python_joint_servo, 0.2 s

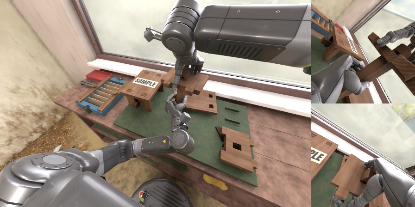R joints 123 -1 -92 85 79 -92 95, 490 102 278, 2 2 -100, 98 -17 2, 96, tips 17 -18 120, 21 111 122, 4 112 123, -12 112 119, -27 108 100. L joints 32 13 -57 121 -61 -98 150, 498 100 178, 99 -17 0, -17 -99 1, 20, tips 14 -23 124, 23 -58 126, 3 -58 124, -10 -43 57, -21 -38 54. Torso joints 220. Base. Camera 124 37 526, 60 32 -73, 43 -90 -5
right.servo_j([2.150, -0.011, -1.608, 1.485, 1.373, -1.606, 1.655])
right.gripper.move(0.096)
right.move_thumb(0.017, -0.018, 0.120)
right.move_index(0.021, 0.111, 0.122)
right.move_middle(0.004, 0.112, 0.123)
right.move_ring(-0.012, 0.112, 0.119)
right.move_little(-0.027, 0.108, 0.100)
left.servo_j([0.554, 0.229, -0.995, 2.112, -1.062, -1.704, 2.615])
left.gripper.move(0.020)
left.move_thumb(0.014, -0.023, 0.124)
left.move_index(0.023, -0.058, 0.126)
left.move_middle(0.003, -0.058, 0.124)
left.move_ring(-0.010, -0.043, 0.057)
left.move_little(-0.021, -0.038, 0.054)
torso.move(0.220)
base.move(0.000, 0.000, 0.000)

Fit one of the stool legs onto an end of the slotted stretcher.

right.move_thumb(0.015, -0.018, 0.120)
right.move_index(0.021, 0.114, 0.120)
right.move_little(-0.028, 0.110, 0.099)
left.servo_j([0.554, 0.229, -0.995, 2.112, -1.061, -1.704, 2.614])
left.gripper.move(0.005)
left.move_thumb(0.019, -0.062, 0.108)
left.move_index(0.019, -0.036, 0.116)
left.move_middle(0.005, -0.043, 0.116)
left.move_ring(-0.011, -0.042, 0.056)
left.move_little(-0.020, -0.038, 0.054)
